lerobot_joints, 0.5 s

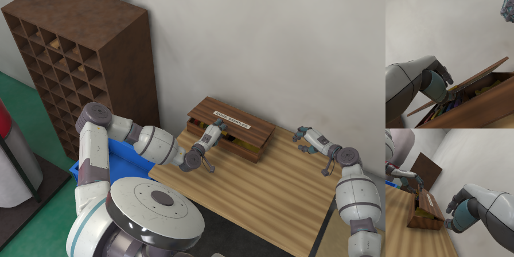R joints 91 47 -69 76 135 -42 -66, 877 -165 220, 25 52 -82, 35 74 58, 18, tips 22 39 153, 30 77 154, 6 77 154. L joints 109 47 -122 111 -29 -72 123, 819 184 137, 81 0 -58, -58 1 -81, 21, tips 22 -37 154, 30 -79 155, 6 -79 154. Torso joints 487. Base. Camera -220 -305 1524, 54 34 -77, 52 -85 -1
{"right_j1.pos": 90.9, "right_j2.pos": 47.2, "right_j3.pos": -68.6, "right_j4.pos": 76.5, "right_j5.pos": 135.5, "right_j6.pos": -42.2, "right_j7.pos": -66.3, "right_grip.pos": 15, "right_thumb_x.pos": 21.7, "right_thumb_y.pos": 38.6, "right_thumb_z.pos": 152.9, "right_index_x.pos": 29.9, "right_index_y.pos": 76.9, "right_index_z.pos": 154.3, "right_middle_x.pos": 5.6, "right_middle_y.pos": 77.1, "right_middle_z.pos": 154.4, "left_j1.pos": 109.4, "left_j2.pos": 47.4, "left_j3.pos": -122.2, "left_j4.pos": 111.0, "left_j5.pos": -28.6, "left_j6.pos": -71.9, "left_j7.pos": 122.7, "left_grip.pos": 18, "left_thumb_x.pos": 21.9, "left_thumb_y.pos": -37.5, "left_thumb_z.pos": 153.6, "left_index_x.pos": 30.0, "left_index_y.pos": -79.1, "left_index_z.pos": 154.8, "left_middle_x.pos": 6.0, "left_middle_y.pos": -78.8, "left_middle_z.pos": 154.0, "t1.pos": 486.8, "forward.pos": 0.0, "left.pos": 0.0, "turn_left.pos": 0.0}

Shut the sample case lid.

{"right_j1.pos": 90.9, "right_j2.pos": 47.1, "right_j3.pos": -68.6, "right_j4.pos": 76.4, "right_j5.pos": 135.5, "right_j6.pos": -42.2, "right_j7.pos": -66.3, "right_grip.pos": 15, "right_thumb_x.pos": 21.7, "right_thumb_y.pos": 38.7, "right_thumb_z.pos": 152.9, "right_index_x.pos": 29.9, "right_index_y.pos": 77.8, "right_index_z.pos": 154.7, "right_middle_x.pos": 5.6, "right_middle_y.pos": 77.1, "right_middle_z.pos": 154.4, "left_j1.pos": 109.1, "left_j2.pos": 47.4, "left_j3.pos": -122.2, "left_j4.pos": 111.0, "left_j5.pos": -28.9, "left_j6.pos": -72.0, "left_j7.pos": 122.7, "left_grip.pos": 17, "left_thumb_x.pos": 20.8, "left_thumb_y.pos": -39.0, "left_thumb_z.pos": 153.4, "left_index_x.pos": 29.9, "left_index_y.pos": -78.3, "left_index_z.pos": 154.4, "left_middle_x.pos": 6.1, "left_middle_y.pos": -78.6, "left_middle_z.pos": 154.8, "t1.pos": 486.7, "forward.pos": -0.1, "left.pos": -0.1, "turn_left.pos": 0.0}
